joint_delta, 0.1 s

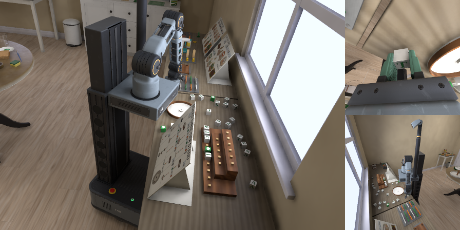R joints -87 55 112 6 24 8, 69 357 40, -5 -18 -98, 96 -27 0, 27. Torso joints 589. Base. Camera 568 -1042 959, -25 76 -60, 92 38 10

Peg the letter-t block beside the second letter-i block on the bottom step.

R547434541488525495491
